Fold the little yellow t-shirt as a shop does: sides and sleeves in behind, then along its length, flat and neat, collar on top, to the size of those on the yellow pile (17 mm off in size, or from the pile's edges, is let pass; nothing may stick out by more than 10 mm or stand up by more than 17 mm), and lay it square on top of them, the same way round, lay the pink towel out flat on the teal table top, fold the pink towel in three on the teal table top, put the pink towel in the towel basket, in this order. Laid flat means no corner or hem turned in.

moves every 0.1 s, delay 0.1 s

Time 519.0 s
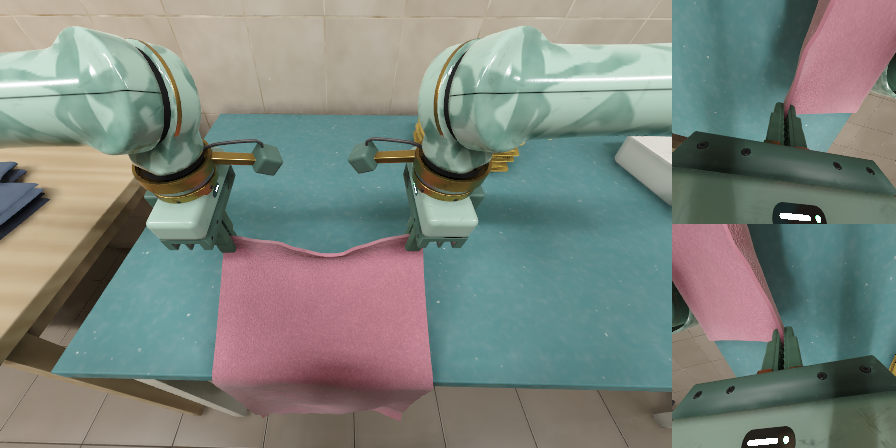C549 R528575301500599511499489599004e600518283 L462575300500599510501511401003e392521276 E500549

B522505501
B521504501
B520504501
B519504500
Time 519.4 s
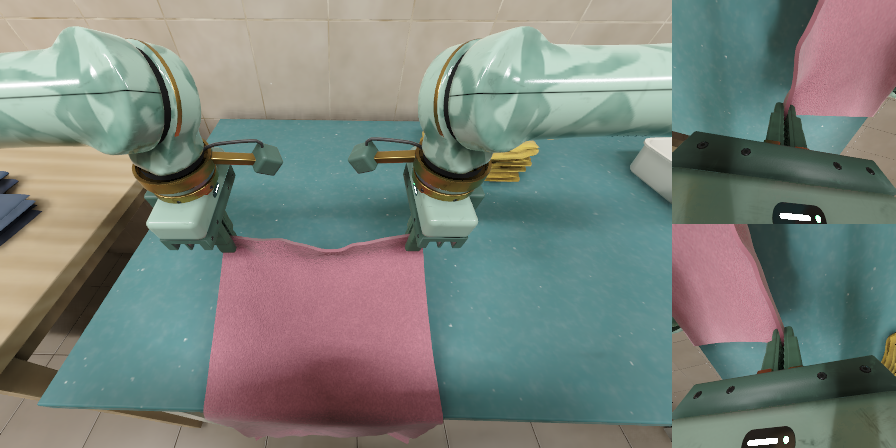C549 R528575301500599511499489599004e600518283 L462575300500599510501511401003e392521277 E500549

B518503500
B517503501
B515503501
B513503500
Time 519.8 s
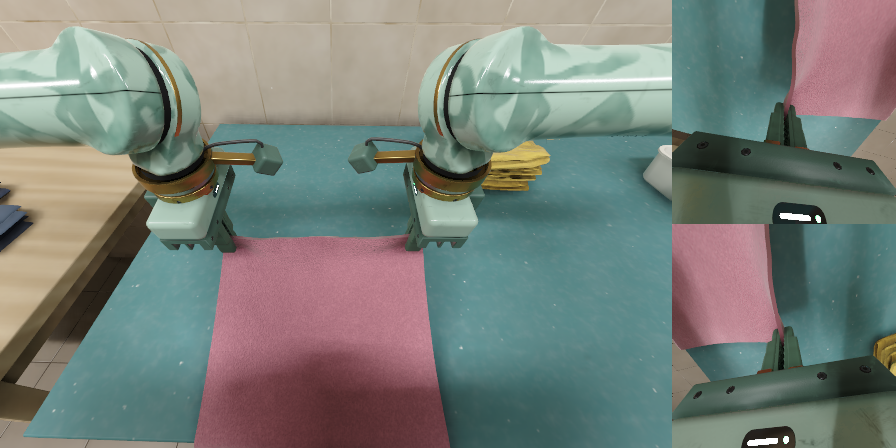C549 R528575301500599511499489599004e599518284 L462575300499599510501510401003e392521277 E500549

B511502500
B509502500
B506501500
B504501500
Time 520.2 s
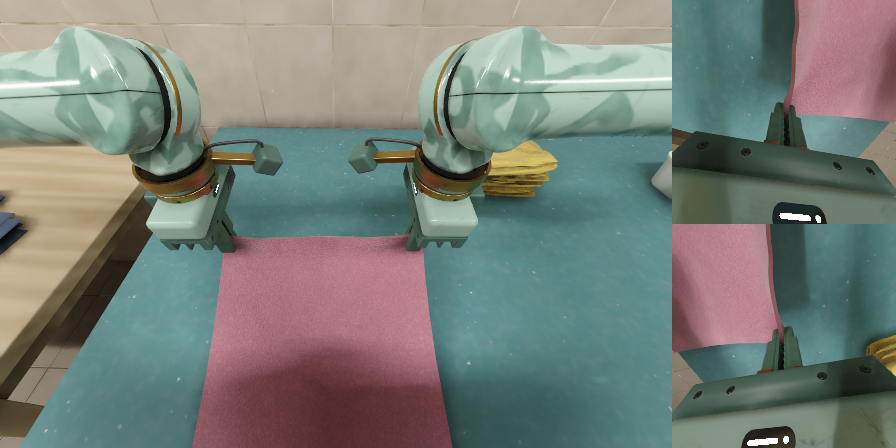C549 R528575301500599511499489599004e599518284 L462575300499599510501510401003e391521277 E500549

hold
hold
hold
hold
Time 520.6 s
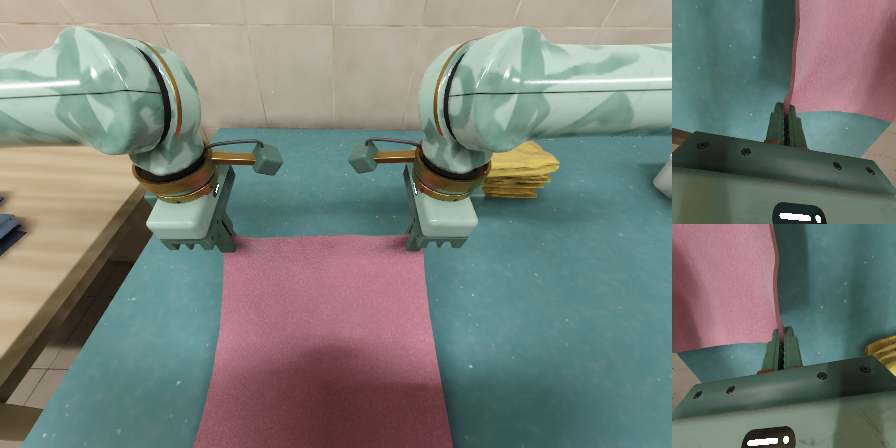C549 R528575301500599511499489599004e599518285 L462575300500599511501511401003e391521278 E500549

hold
hold
hold
hold
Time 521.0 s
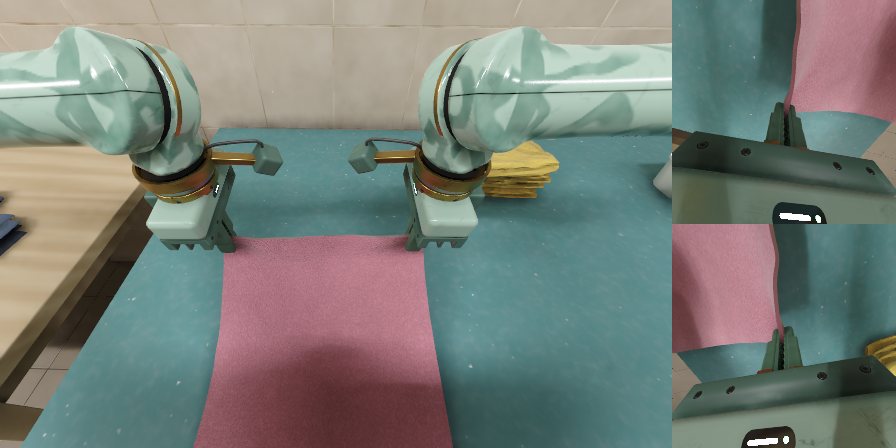C549 R528575301500599511499489599004e599518285 L462575300500599511501511401003e391521278 E500549

hold
hold
hold
hold
